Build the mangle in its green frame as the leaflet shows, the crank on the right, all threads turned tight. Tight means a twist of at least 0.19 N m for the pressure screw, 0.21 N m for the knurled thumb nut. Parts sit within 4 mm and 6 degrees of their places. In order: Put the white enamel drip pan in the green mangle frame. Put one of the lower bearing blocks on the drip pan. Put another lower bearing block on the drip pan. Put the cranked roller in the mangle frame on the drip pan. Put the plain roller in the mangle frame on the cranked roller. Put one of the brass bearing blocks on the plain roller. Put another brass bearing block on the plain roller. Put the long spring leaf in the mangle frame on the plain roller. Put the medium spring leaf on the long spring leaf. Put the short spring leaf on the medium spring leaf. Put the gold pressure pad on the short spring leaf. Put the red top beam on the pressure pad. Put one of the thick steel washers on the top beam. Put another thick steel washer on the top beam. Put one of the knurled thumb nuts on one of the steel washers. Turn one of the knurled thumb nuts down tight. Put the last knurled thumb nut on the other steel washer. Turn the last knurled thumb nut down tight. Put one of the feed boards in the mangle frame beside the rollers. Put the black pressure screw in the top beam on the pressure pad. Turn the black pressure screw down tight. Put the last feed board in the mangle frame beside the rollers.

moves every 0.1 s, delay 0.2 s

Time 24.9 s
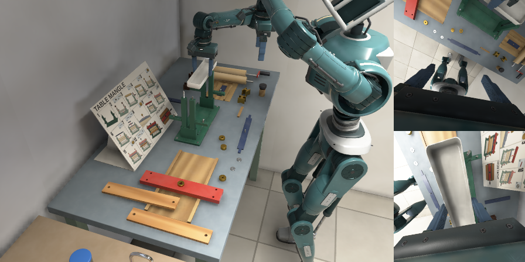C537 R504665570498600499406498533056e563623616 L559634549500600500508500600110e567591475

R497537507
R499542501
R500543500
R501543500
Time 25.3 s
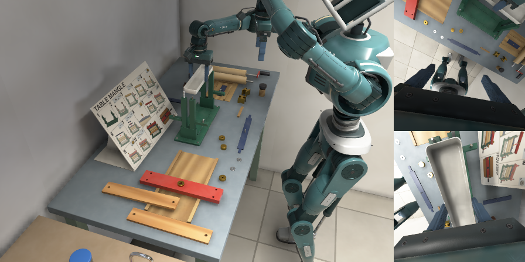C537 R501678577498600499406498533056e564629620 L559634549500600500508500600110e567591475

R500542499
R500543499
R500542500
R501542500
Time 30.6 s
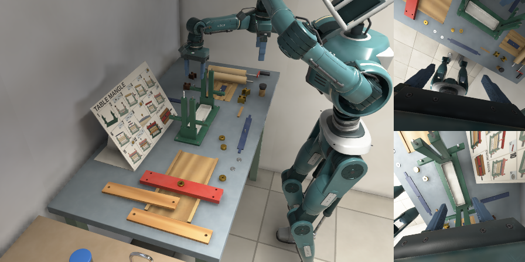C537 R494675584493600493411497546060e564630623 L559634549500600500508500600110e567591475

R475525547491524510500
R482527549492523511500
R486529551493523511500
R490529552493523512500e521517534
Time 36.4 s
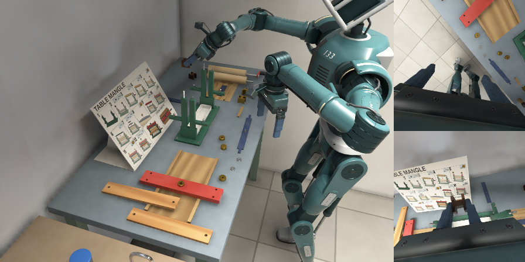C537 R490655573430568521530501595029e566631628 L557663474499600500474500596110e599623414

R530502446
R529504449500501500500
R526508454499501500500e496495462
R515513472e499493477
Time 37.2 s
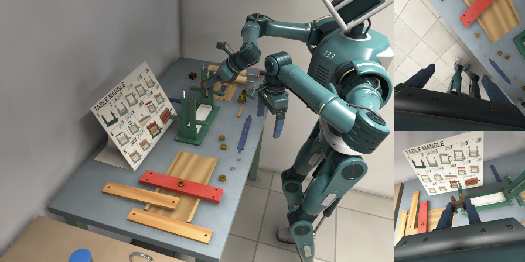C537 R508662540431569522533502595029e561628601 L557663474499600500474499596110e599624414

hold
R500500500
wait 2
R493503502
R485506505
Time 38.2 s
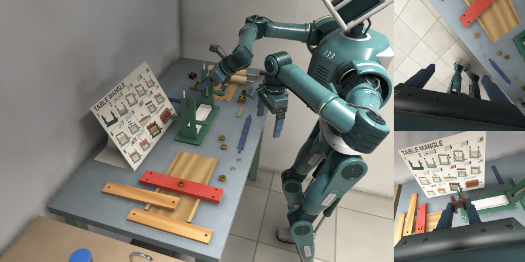C537 R500665542431569523533501594029e560630602 L557663474499600500474499596110e599623414

R482517506
R492518503
R498515500
R500512500
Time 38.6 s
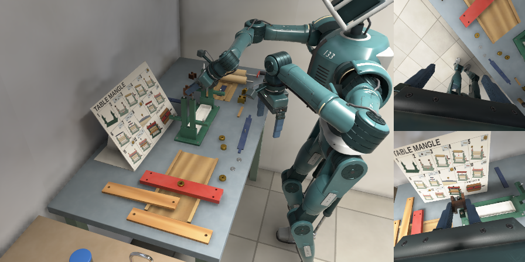C537 R491672546432569523533501594029e560634602 L557663474499600500474499596110e599623414

R500509500
R500506500
R500503500
R500502500
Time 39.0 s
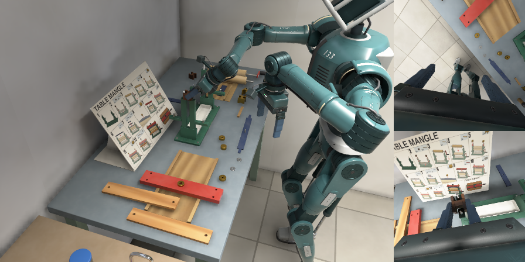C537 R490677546431569523533501594029e560637602 L557663474499600500474499596110e599623414

R500502500
hold
hold
hold
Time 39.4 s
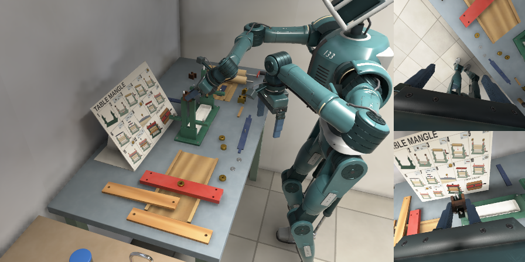C537 R490678546431569523533501594029e560637602 L557663474499600500474499596110e599623414

R500509500
R500519500
R500529500
R500535500
R500539500
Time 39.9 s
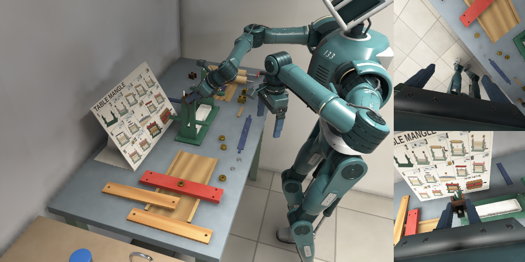C537 R490682546431569523533501594029e560640602 L557663474499600500474499596110e599623414

R500539499
R500538500
R500535500
R500524500
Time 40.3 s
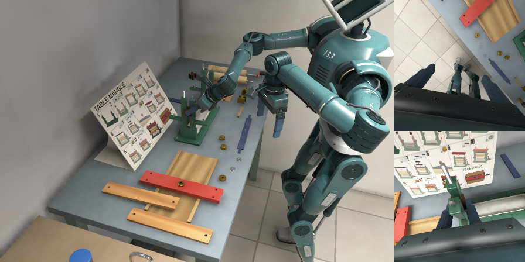C537 R490698546431569523533501594029e561648600 L557663474499600500474499596110e599623414

R500512500
R501507500 L500500500
R500505500
R500505500
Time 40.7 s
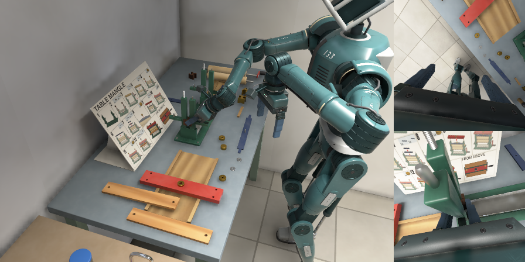C537 R490709546431569523533502594029e562654598 L557663474499600500474499596110e599623414

R500505500
R500506500
R500506500
R500504500
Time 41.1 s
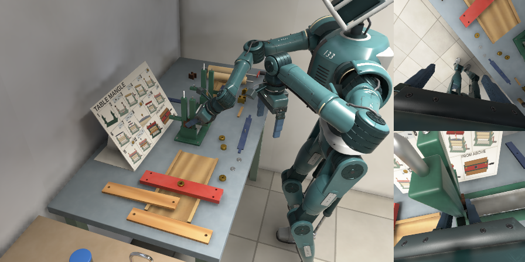C537 R490711546431569523533501594029e562655598 L557663474499600500474499596110e599623414

R500503500
hold
hold
R500502500500500499510
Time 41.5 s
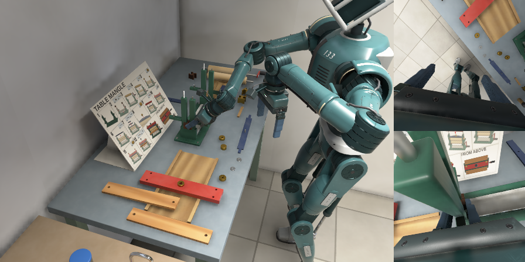C537 R490713546431569523533502594029e562656598 L557663474499600500474499596110e599623414

R500502500500500499509
hold
hold
R501498500
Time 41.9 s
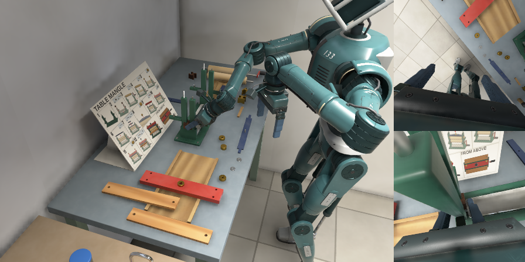C537 R490714546432569523533501594038e562656597 L557663474499600500474499596110e599623414

R504494499
R508488498
R512483496
R515478495
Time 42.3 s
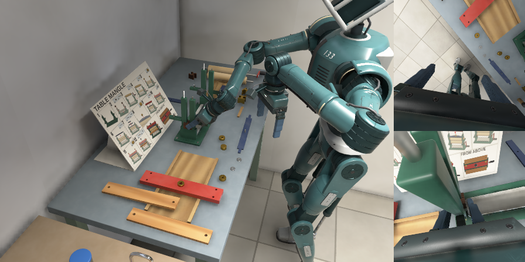C537 R491712546432569523533501594038e562656598 L557663474499600500474499596110e599623414

R519469493e497481506
R523462492500501500522
R528458493
R532459495
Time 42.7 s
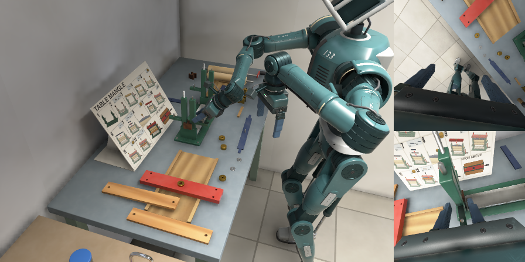C537 R498701543431569523533502595038e561650600 L557663474499600500474499596110e599623414

R538458497500502500500
R542459503500503500500e500466505 Le500500500
R538465519500504500500e502456514
R529472536501504500500e507455530
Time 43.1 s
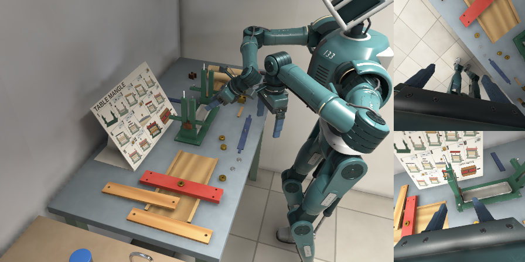C537 R514683541432569523534502594060e560642603 L557663474499600500474499596110e599623414

R515484551501504499500e511468541
R504494559500504499500e515484551
R497499562500504499500e519493556
R495500562500504499500
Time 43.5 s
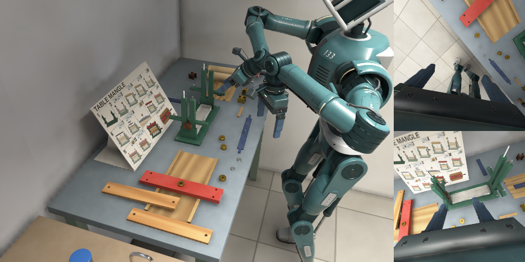C537 R524673558433569527539502592060e563624615 L557663474499600500474499596110e599623414

R495500561500503499500
R495501561500503500500
R495500561500503500500
R495500561500503500500
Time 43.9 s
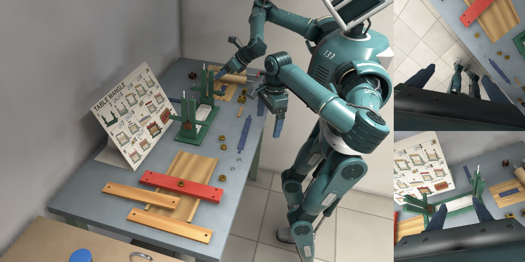C537 R522673585435569530543502590060e573623638 L557663474499600500474499596110e599623414

R495500561500503500500
R495500561500503500500
R494502560500503500500
R492506560501504500500
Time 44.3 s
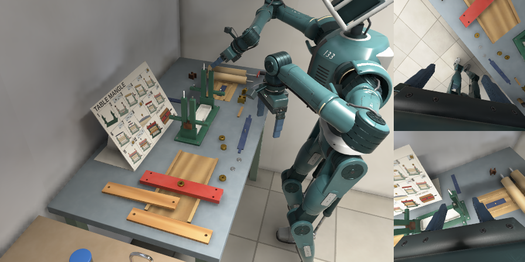C537 R520672612436569533547502588060e589627658 L557663474499600500474499596110e599623414

R489512558501503500500e527507515
R486518556500503500500
R483524553500503500500
R481530549500503500500
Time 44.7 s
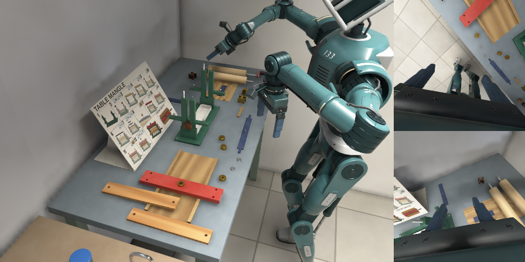C537 R515676638437569536551502586060e604631668 L557663474499600500474499596110e599623414

R479533546500503500500
R478535545500503500500
R478534543500503500500e488509495
R478534544500503500500e483508492
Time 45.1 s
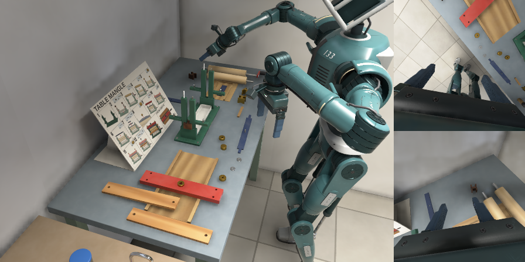C537 R507689660440570539555502583060e608635670 L557663474499600500474499596110e599623414

R478534543500503501500e481511490
R478535542500503501500e478514487
R482535535
R486533525500501500500
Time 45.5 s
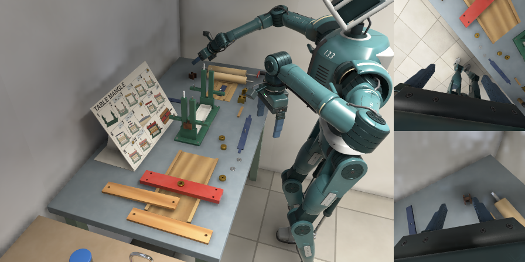C537 R497704679441570541559502581060e601640667 L557663474499600500474499596110e599623414

R492528513
R496520502
R499511498
hold
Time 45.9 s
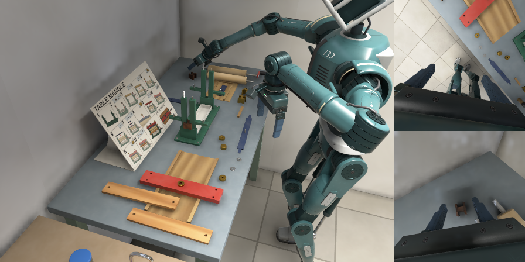C537 R492717689442570542560502580060e593647661 L557663474499600500474499596110e599623414

hold
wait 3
R499500499
hold
hold
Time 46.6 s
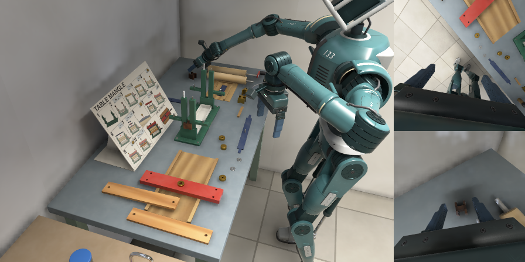C537 R492719689442570542560502580060e592648660 L557663474499600500474499596110e599623414

hold
R499506499500500500482
R499512499
R499519499
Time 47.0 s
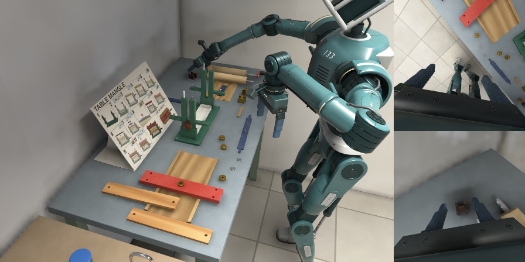C537 R492719689442570542560502580060e592648660 L557663474499600500474499596110e599623414

R499521500
R499519499
R500513500
R500509499
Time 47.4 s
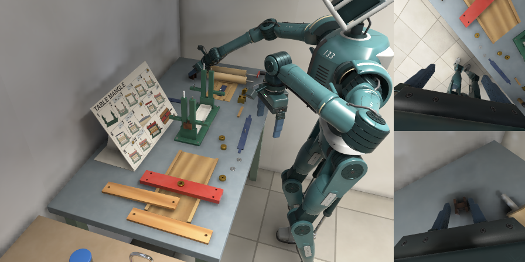C537 R491727688442570542560502580042e589653657 L557663474499600500474499596110e599623414

R500506500
hold
hold
R500500500500500500476
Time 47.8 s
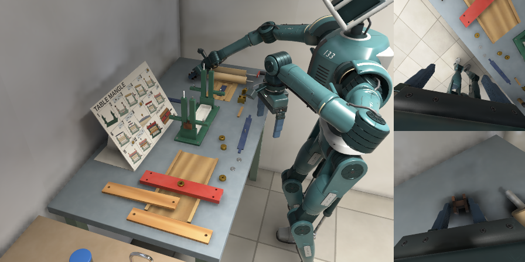C537 R491731688442570542560502580042e588656655 L557663474499600500474499596110e599623414

hold
hold
hold
hold
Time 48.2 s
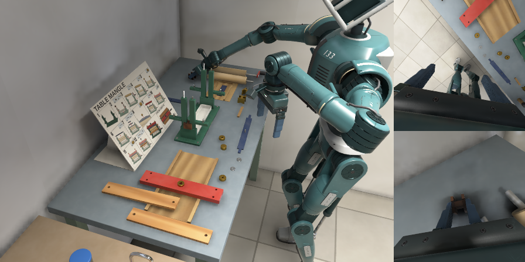C537 R491731688442570542560502580030e588656655 L557663474499600500474499596110e599623414

hold
R500494500
R500485499
R501470497
R504459492e513472516
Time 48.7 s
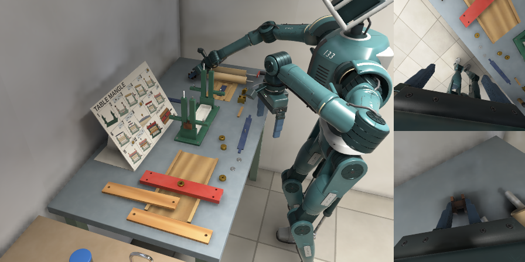C537 R491729688442570542560502580029e588655656 L557663474499600500474499596110e599623414

R510456478500498500500
R516460464500496500500
R519463455500495500500
R520465452500495500500
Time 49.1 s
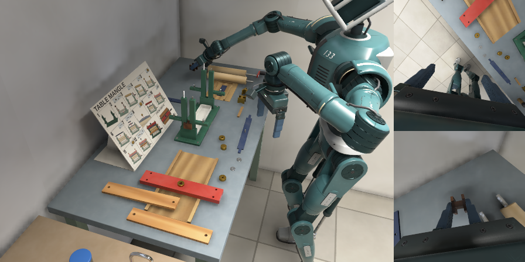C537 R494712681441569541559502581029e594645662 L557663474499600500474499596110e599623414

R520466451499495500500
R521467450499495499500
R521467450500495499500e508487503
R521467450500495500500e503488501
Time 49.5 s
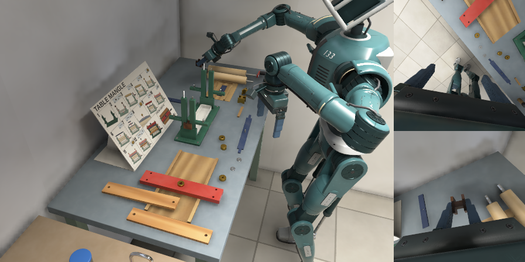C537 R503697660438569536552502585029e604639668 L557663474499600500474499596110e599623414

R520467450500495500500e499490499
R520467450500495499500e496488498
R521467450500495499500e491488495
R521466449500495499500e488485493
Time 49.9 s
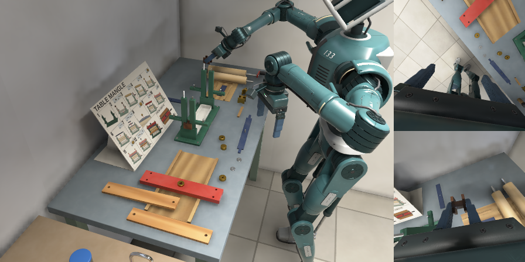C537 R513682639435569532546502589029e606634669 L557663474499600500474500596110e599623414

R521466449500494500500e485483490
R521467449500494500500e482481487
R520469450500495499500
R519475454500495499500
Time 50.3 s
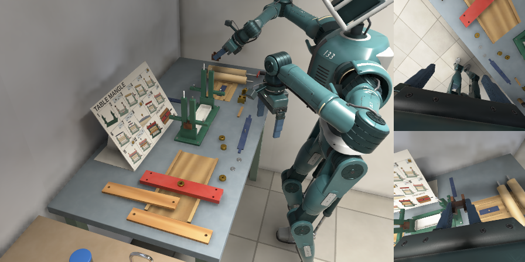C537 R522667617433569527538501592029e602628666 L557663474499600500474500596110e599623414

R512492470
R505509488
R501511497
hold
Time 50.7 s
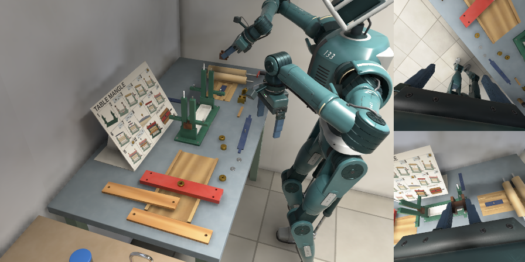C537 R529660601432569523533501594029e593621660 L557663474499600500474499596110e599623414

hold
hold
hold
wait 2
R500500501
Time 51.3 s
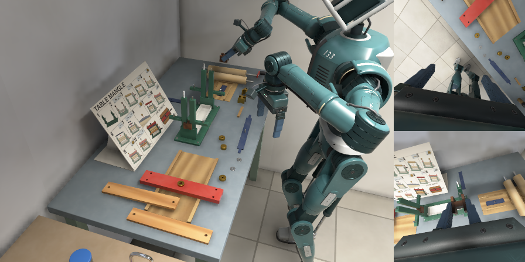C537 R529662601432569523533501594029e592622659 L557663474499600500474499596110e599623414

hold
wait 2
R493503503
R484506506
R476510509
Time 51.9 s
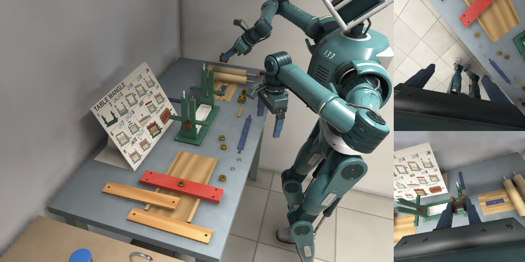C537 R529662601432569523533501594029e593622659 L557663474499600500474499596110e599623414

R471512510
R470514510e495504497
R472515510
R482517506
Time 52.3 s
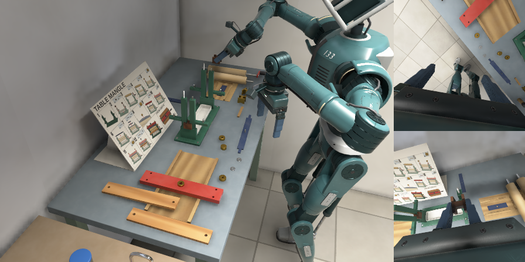C537 R520666605432570523533501594029e591625659 L557663474499600500474499596110e599623414

R492518503
R498515501
R500512500
R500509499
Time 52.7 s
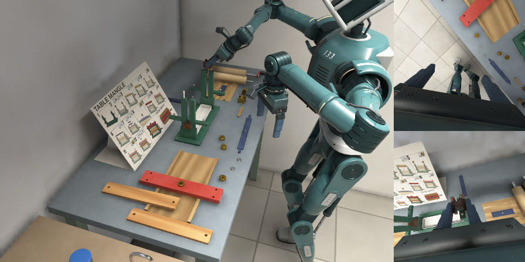C537 R511673608432569523533501594029e589628658 L557663474499600500474499596110e599623414

R500506499
R500503500
R500502500
hold
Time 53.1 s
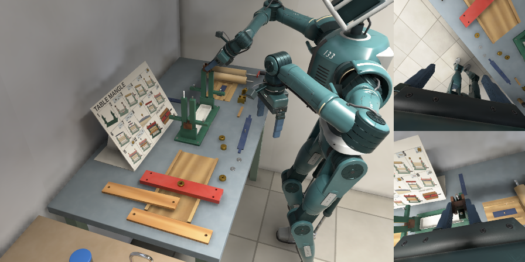C537 R511678608432569523533501594029e589630658 L557663474499600500474499596110e599623414

R500501500
hold
hold
R500509500
R500519501
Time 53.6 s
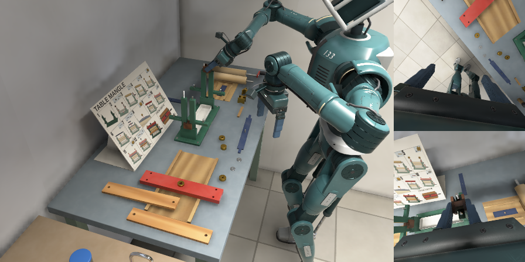C537 R511678608432569523533501594029e589630658 L557663474499600500474499596110e599623414

R500529501
R500535500e497513499
R500538500e495515497
R500538499e496516497
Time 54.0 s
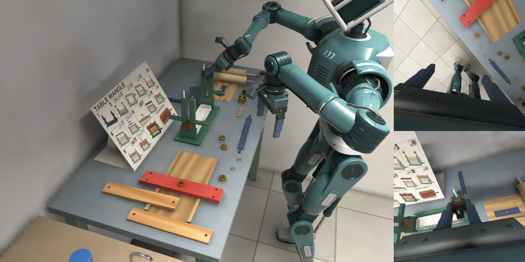C537 R511686608432570523533501594029e588633658 L557663474499600500474499596110e599623414

R500539500e494518494
R501537500e495518494
R501524500e497512496
R500512500e498504498
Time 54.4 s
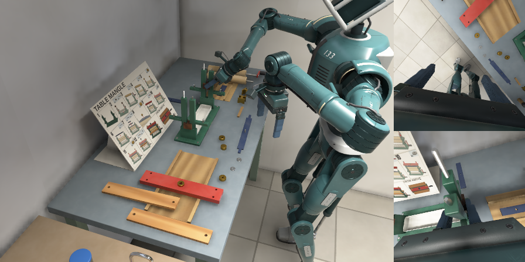C537 R510703608432570523533501594029e586641656 L557663474499600500474500596110e599623414

R500506500
R500504500
R500506500
R500506500
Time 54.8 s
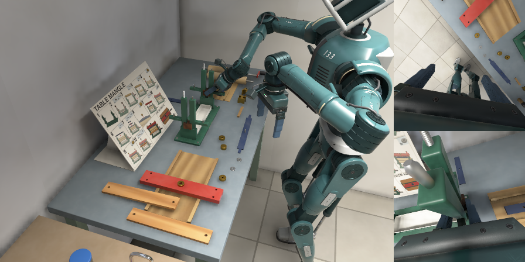C537 R510710608432569523533501594029e585644655 L557663474499600500474499596110e599624414

R500506500
R500505500
R500504500
R500503500
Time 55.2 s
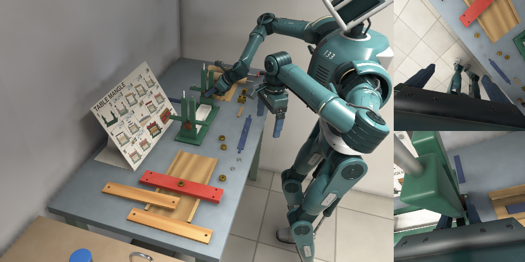C537 R510713608432570523533501594029e584645654 L557663474499600500474499596110e599623414

hold
hold
R500502500500500499510
R500502500500499499509
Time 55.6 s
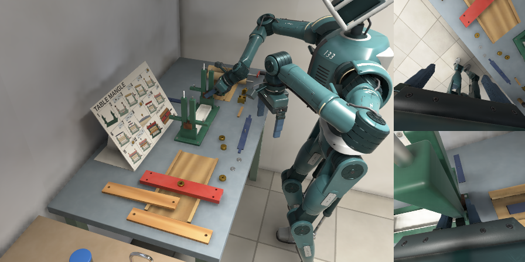C537 R510714608432569523533501594029e584646654 L557663474499600500474499596110e599623414

hold
R500500500500500500500
R501499500
R504494499
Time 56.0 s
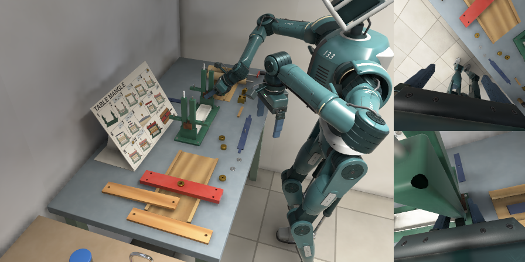C537 R510714608432570523532501595038e584646654 L557663474499600500474500596110e599624414

R508487498500500501500
R512482496
R515478495
R519469494
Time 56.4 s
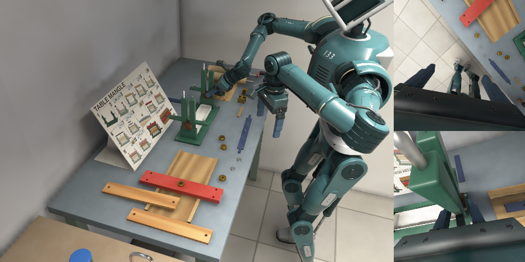C537 R513710607431569523533501595038e585645655 L557663474499600500474499596110e599623414

R524462495500500500530e509480509
R531466507499500497500
R536475523498500494500
R538489538497500490500
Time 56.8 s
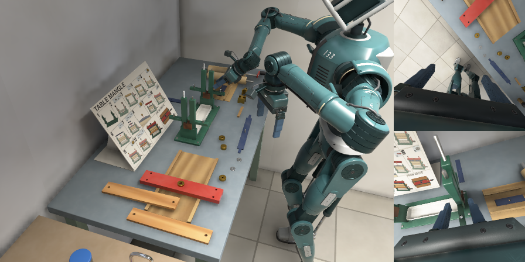C537 R522697605431569522532502595044e589639658 L557663474499600500474499596110e599623414

R538500547496500488500
R536506551495500487500
R534508553496500487500
R531507555496499487500
